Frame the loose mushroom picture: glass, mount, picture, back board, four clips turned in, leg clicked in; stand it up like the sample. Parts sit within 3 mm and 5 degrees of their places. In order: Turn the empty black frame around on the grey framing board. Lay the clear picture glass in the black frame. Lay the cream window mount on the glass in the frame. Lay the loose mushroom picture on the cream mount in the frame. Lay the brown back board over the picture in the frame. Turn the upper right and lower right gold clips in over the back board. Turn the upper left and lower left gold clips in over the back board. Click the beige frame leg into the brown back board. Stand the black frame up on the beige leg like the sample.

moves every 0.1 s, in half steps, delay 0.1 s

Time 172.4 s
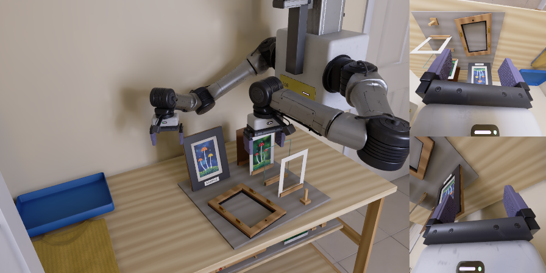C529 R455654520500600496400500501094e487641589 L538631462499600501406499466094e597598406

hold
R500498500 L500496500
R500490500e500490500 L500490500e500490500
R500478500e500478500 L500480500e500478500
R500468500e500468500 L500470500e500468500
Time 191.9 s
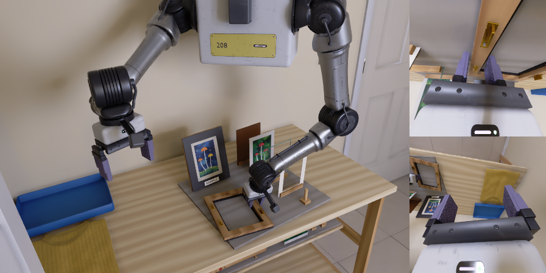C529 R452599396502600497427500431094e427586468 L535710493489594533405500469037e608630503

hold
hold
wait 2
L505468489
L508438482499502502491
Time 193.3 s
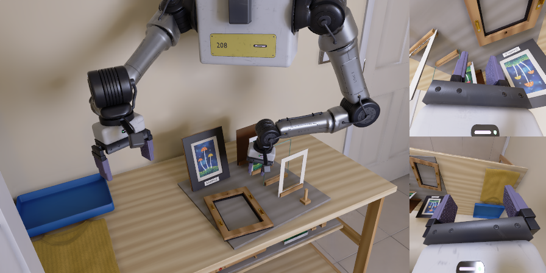C529 R452599396502600497427500431094e427586468 L538679505481597513405478521037e626623505

L531432561468554510500e546472504
L537436563466552509500e546470509
L548446561465552507500
L556454558465550505500
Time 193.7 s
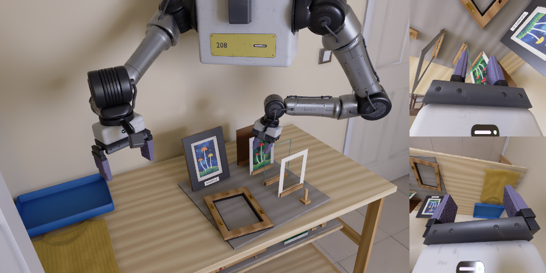C529 R452599396502600497427500431094e427586468 L546664518475597497423482561037e636617505

L555470549471544503500
L549486538476536501500
L536498524481524499500
L522504514489514500500
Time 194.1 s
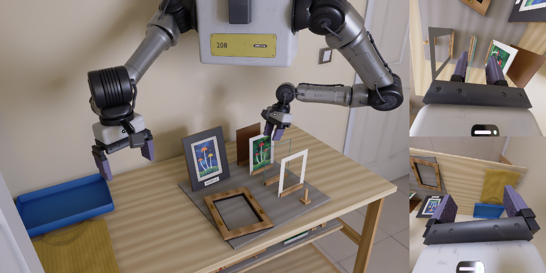C529 R453599396502600497427500431094e427586468 L557658527471594485446496584037e646609506

L510504506496508500500
L504502500498502499500
hold
hold
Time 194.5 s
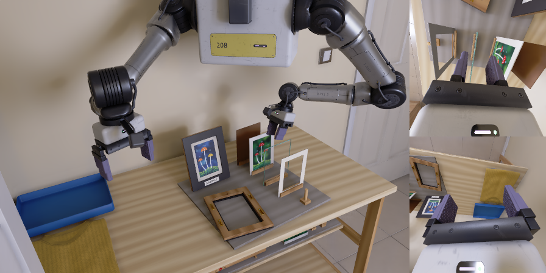C529 R452599396502600497427500431094e427586468 L559659528470594483450500587037e648607506

L498522499
L498544499e490512487
L499554497
L501550498
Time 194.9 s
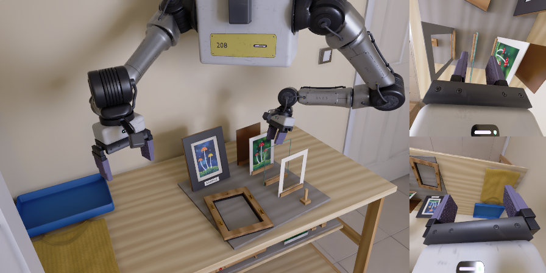C529 R452599396502600497427500431094e427586468 L559665528470594483450500586037e647608505

L500530500
L500510500
hold
L502500501500500500462
hold
